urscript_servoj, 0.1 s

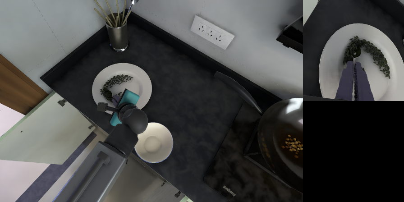R joints -7 79 181 41 -62 67, 804 247 42, 26 62 -74, 90 11 42, 5. Torso joints 649. Camera 642 -8 676, 36 19 -91, 59 -81 7
servoj([-0.1174, 1.3865, 0.181, 0.7196, -1.0889, 1.1765])
rq_move(245)
set_torso([0.649])

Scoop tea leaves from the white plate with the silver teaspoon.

servoj([-0.1098, 1.3981, 0.204, 0.7136, -1.1962, 1.3179])
rq_move(255)
